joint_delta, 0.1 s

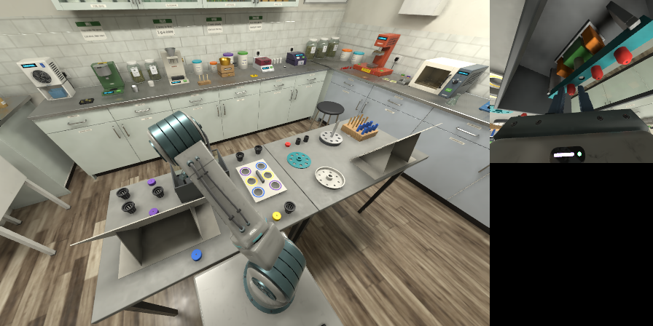R joints -27 44 -17 99 -38 27 94, 658 56 970, 37 -38 -85, 71 70 0, 25. Torso joints 609. Base. Camera -3 116 1623, 64 -30 -71, -42 -91 0

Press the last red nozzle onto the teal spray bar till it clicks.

R521478521492520529471500 B500500500
